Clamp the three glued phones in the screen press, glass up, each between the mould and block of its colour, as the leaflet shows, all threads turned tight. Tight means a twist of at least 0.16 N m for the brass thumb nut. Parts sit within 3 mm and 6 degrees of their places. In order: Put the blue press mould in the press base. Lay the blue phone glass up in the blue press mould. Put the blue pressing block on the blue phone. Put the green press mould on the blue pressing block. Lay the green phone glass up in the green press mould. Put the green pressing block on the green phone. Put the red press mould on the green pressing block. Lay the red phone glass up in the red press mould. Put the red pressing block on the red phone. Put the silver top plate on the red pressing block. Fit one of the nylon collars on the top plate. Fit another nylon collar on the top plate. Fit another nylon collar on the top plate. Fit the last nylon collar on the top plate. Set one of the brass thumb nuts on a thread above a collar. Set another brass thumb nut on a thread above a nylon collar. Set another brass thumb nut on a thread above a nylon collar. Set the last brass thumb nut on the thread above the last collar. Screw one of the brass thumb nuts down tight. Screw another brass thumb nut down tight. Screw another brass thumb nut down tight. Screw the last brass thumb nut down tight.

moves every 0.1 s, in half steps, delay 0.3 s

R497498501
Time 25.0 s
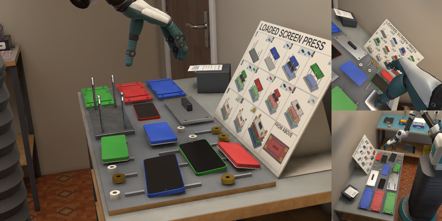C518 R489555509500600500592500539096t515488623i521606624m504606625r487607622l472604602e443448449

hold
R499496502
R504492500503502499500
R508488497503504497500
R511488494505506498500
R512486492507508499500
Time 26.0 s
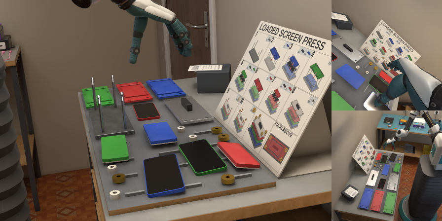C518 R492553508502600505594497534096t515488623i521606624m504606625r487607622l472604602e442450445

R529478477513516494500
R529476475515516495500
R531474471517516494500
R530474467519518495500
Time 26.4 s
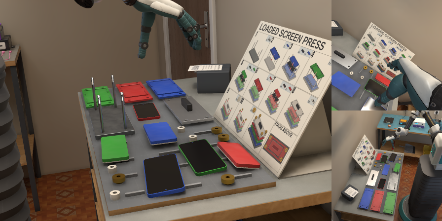C518 R498549504506599513596491525096t515488623i521606624m504606625r487607622l472604602e440453437

R532476463519520495500
R531478461519522495500
R530480458521522496500
R531484456523522496500
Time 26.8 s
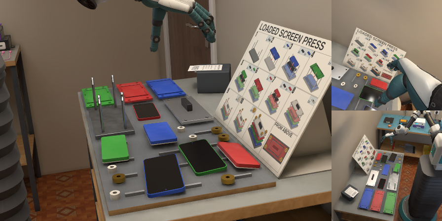C518 R505544498512596525598485511096t515488623i521606624m504606625r487607622l472604602e436460426

R529488454523524496500
R528490453525524497500
R524496451526524500500
R522502451526524500500
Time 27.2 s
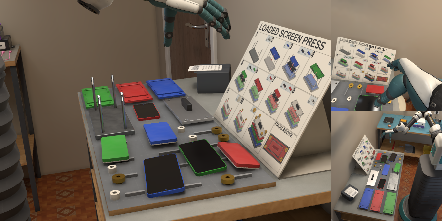C518 R512541488519590538598482492096t515488623i521606624m504606625r487607622l472604602e431471415

R521508452526524500500
R518512455528524500500
R516518459529524503500
R514526465531524504500
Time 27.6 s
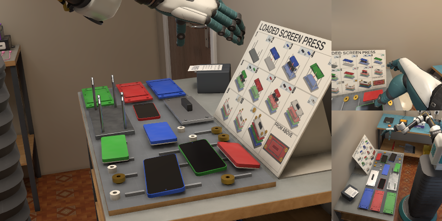C518 R518540478528582550595485472096t515488623i521606624m504606625r487607622l472604602e425487406

R513532468531524504500e472600500
R510536474526522504500e470606510
R511540478522518504500e475604520
R510538485516516502500
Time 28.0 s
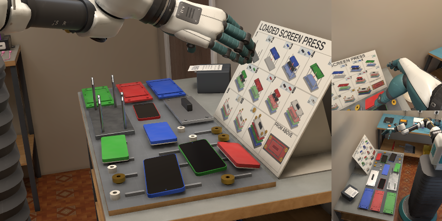C518 R522545469536570562588496453096t515488623i521606624m504606625r487607622l472604602e419506402

R510536491511514500500
R512536498502510501500
R512536503496508500500
R513536510491506501500
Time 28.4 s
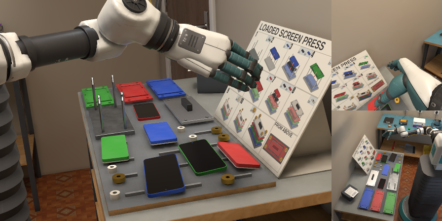C518 R524553465543561567581506442096t515488623i521606624m504606625r487607622l472604602e414528406

R516534513485504500500
R518530514478502502500
R519528516471500503500
R520528521468498504500
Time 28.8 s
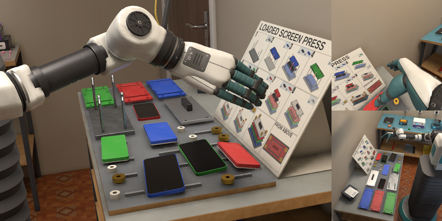C518 R527561465545564562578505438096t515488623i521606624m504606625r487607622l472604602e413548418

R516524530467496508500
R513522538468492511500
R509516547470490511500
R506512554471488514500
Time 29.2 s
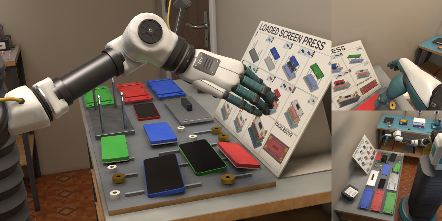C518 R532569468543577548579494439096t515488623i521606624m504606625r487607622l472604602e417561436

R501506561472486515500
R498502564474484516500
R495498565475482514500
R493492566477482514500
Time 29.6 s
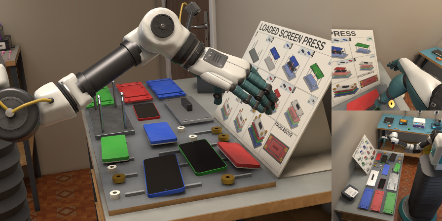C518 R533573478532589532584489447096t515488623i521606624m504606625r487607622l472604602e424566456

R488488566480482513500
R487484566481480514500
R486482561484480513500
R486480557485482511500
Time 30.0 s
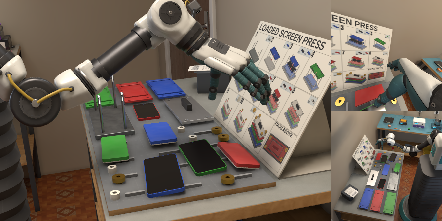C518 R532573491518596519591491461096t515488623i521606624m504606625r487607622l472604602e429566475

R485480552486484509500
R488478547488484508500
R487478542491486507500
R486482535491488507500
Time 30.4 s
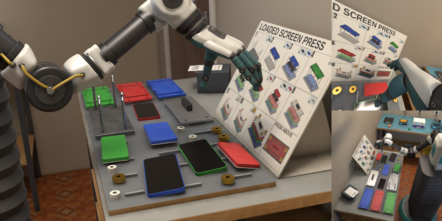C518 R529570503508599509597495475096t515488623i521606624m504606625r487607622l472604602e432562489

R489484528493490506500
R491486522496492505500
R494490515497496501500
R494492509497498501500
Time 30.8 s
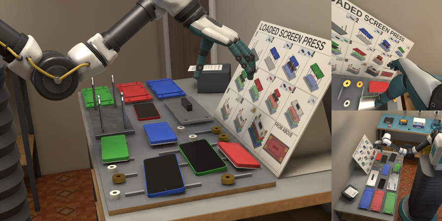C518 R526567511502600502599499485096t515488623i521606624m504606625r487607622l472604602e434559498

hold
hold
hold
hold
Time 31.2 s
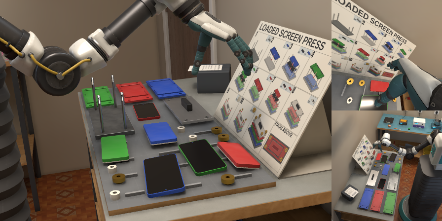C518 R526566514500600500599500488096t515488623i521606624m504606625r487607622l472604602e434557502

hold
R495494502
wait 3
B500503502
B501510507
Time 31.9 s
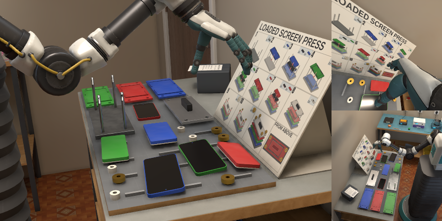C518 R525565514500600500599500488096t515488623i521606624m504606625r487607622l472604602e434557502

B501521513
B501533520
B502544527
B502552533
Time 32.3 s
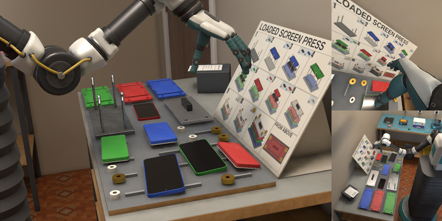C518 R525565518499600500599501489096t515488623i521606624m504606625r487607622l472604602e434557504

B502558537
B502562540
B502564541
R498496495 B501565542
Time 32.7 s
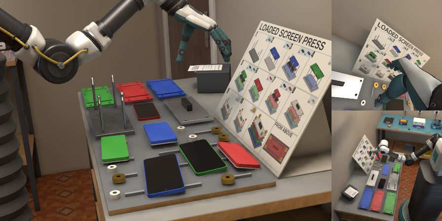C518 R516565552499600500600501498096t515488623i521606624m504606625r487607622l472604602e427557527

B501564541
B502560539
B502555535
B502548530
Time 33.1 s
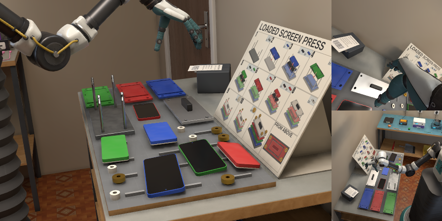C518 R500565596499600500599501510096t515488623i521606624m504606625r487607622l472604602e415557560

B501539525
B501529519
B501517511
hold
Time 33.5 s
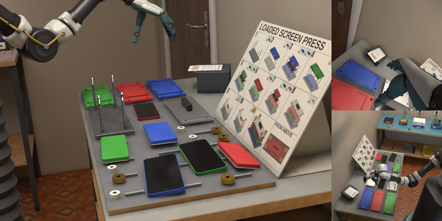C518 R482565632500600500598500520096t515488623i521606624m504606625r487607622l472604602e401557587

hold
hold
hold
hold
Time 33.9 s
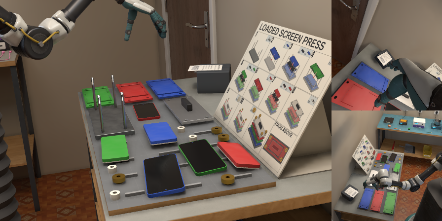C518 R476565641500600500597500523096t515488623i521606624m504606625r487607622l472604602e396557597

hold
hold
hold
hold
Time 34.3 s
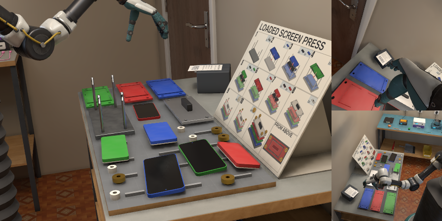C518 R477565640499600500597501523096t515488623i521606624m504606625r487607622l472604602e396557597

R498496499
Rr500498500
R495496502i501500500m501500500r500475500l501490505
Ri502500500m502500500r501445484l504460505
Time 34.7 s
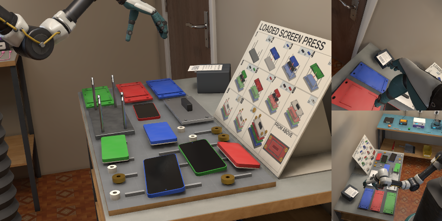C518 R477565640500600500597501523096t515488623i521606624m504606625r487607622l472604602e396557597

Ri502500500r502442458l507438483
Rr502465448l506450456
Rr501489468l503479457
Rl500499478
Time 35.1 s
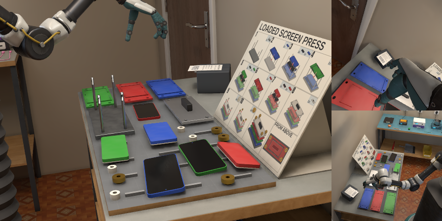C518 R477565640500600500597500523096t515488623i523605624m505606625r488561613l475574609e396557597

Rr501500498l500501495
R500496500t500501500i500497501r500501496l500501496
R510496502t500508502i500493502m500496500r500501496
R526498506t500501500i500497501m500499500
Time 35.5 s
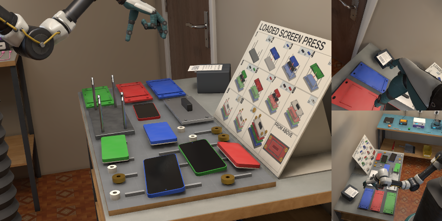C518 R477565640500600500597501523096t515488623i523606624m506606625r490539571l479539563e396557597

R548502510500498500500t500501500i500501500m500498500
R563516515501498498500
R548550510
R524582505
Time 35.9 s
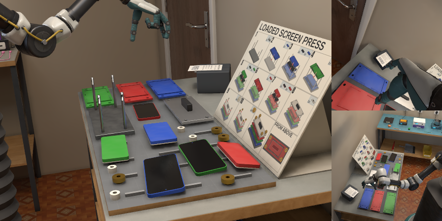C518 R481566641499600500597501523096t515491624i523601626m506604625r490540566l478540560e398555597

R506600502
R498598499
R496594499
R496580500
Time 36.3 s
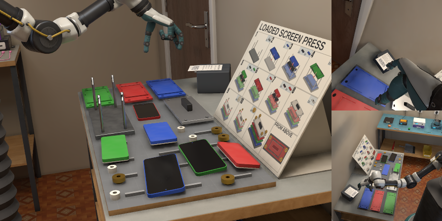C518 R490578643500600500597501524096t515491624i523603625m506603625r490540566l478540560e402552596

R497556501
R496534500
R496512499
hold
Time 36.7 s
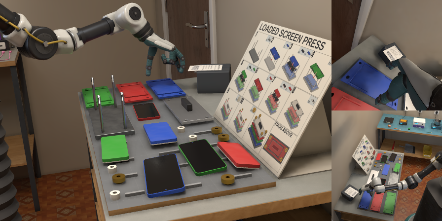C518 R490598643500600500597500524096t515491624i523603625m506603625r490540566l478540560e400556593

R497496501
R497496501
hold
hold
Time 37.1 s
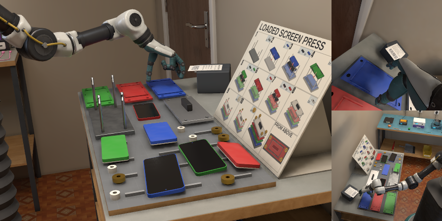C518 R490601643500600500597500524096t515491624i523603625m506603625r490540566l478540560e399557593

R498498499
R498506499
R497516501
R496524500
R496528500
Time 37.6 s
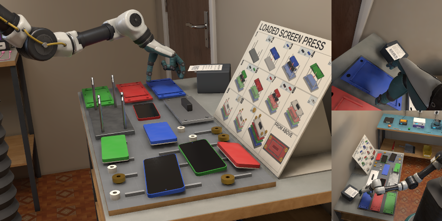C518 R490601643500600500597500524096t515491624i523603625m506603625r490540566l478540560e399557593

R496526500
R497518501
R498508499
hold
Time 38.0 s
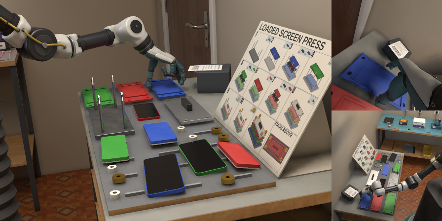C518 R490607643500600500597500524096t515491624i523603625m506603625r490540566l478540560e399557593

hold
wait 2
Rt500508501i500489500m500488500
hold
Rt500502500i501491499m500495500
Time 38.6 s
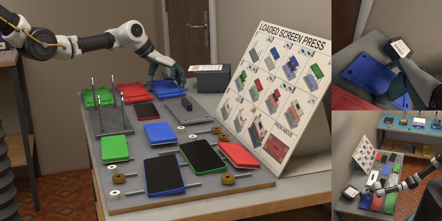C518 R490609643500600500597500524096t515491624i523603625m506603625r490540566l478540560e399557593

Rt500515502i500500501m500499500r500500498l500500499
Rt501530502i499494503m500493500r500500497l500500497
Rt502541500i499486503m500486500r500500497l501500497
Rt502535499i499482502m500482499r500500497
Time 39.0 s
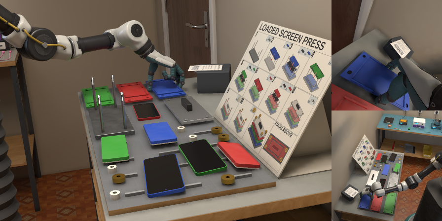C518 R490610643500600500597500524087t515493624i524594625m506595625r490540566l478540560e399557593

Ri499479502m500480499r500500497l501501498
Rt501534498r500500497l501500498
Rr500500497l500500498
hold
R496490500i499481501r500501497l500500498
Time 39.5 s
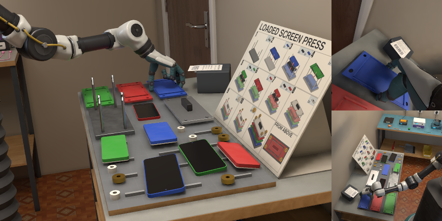C518 R490609643500600500597500524084t515499625i524598626m506598625r490540561l479540556e399557593

R496480500
R497460501r500501498l500501498
R497438501
R497414501
R498398499t502536499r500501499l500501499
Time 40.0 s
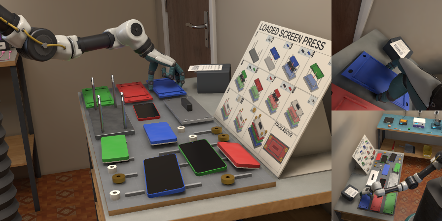C518 R490608643500600500597500524084t515498625i524597626m506597626r490541558l479540553e399557593

R498396499
R498404499
R497424501
R497446501
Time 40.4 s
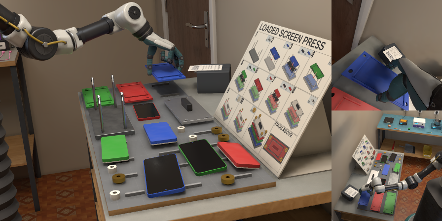C518 R490592643500600500597500524084t515498625i524597626m506597626r490541557l478541552e400556593

R496468500
hold
hold
hold
